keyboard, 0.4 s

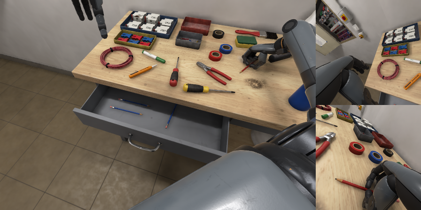R 433 499 589, -13 99 -6, -48 -1 88, 0, tips 18 34 107, 24 51 108, 6 44 73, -13 41 65. L -171 226 449, 0 100 0, 45 0 -89, 96, tips 17 13 122, 29 -106 123, 6 -107 125, -18 -107 121. Camera 1398, 0 81 58, 100 0 0

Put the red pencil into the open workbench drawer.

R> r6 thumb 0 3 0 index 0 -3 0 middle 0 0 -2 ring 0 0 -2
